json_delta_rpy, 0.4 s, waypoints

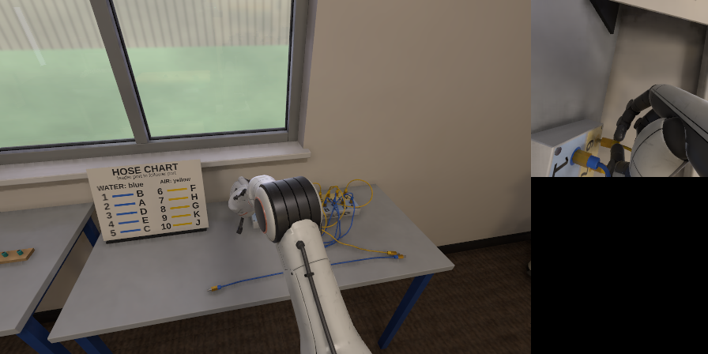R 890 32 79, 52 -64 -57, 76 65 -3, 0, tips 26 52 156, 30 79 157, 9 64 89, -15 62 79, -32 60 72. Base. Camera 30 141 774, 82 -15 -56, -18 -98 0

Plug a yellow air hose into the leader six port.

{"arm": {"position": {"x": -3.7, "y": -1.0, "z": -14.9}, "rotation": {"roll": -0.2, "pitch": -1.0, "yaw": 0.0}, "thumb": {"thumb_x": 2.7, "thumb_y": 22.0, "thumb_z": -13.1}, "index": {"index_x": 0.1, "index_y": -21.0, "index_z": -14.0}, "middle": {"middle_x": 0.0, "middle_y": 0.0, "middle_z": -0.7}, "ring": {"ring_x": -0.4, "ring_y": 0.1, "ring_z": -0.8}, "little": {"little_x": 0.3, "little_y": 0.0, "little_z": 0.4}}}
